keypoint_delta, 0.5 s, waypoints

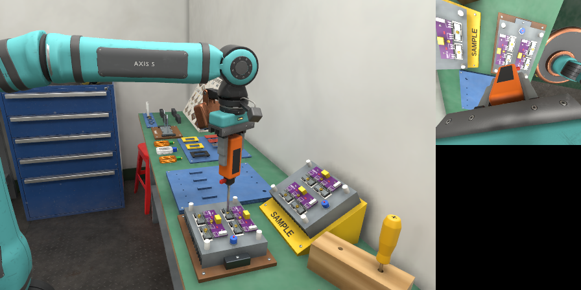R 40 293 681, 0 100 1, -73 0 -68, 42. Base. Camera 497, 1 36 93, 100 -3 0

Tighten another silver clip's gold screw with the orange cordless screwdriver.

R428486477492500490509500508 B500500500
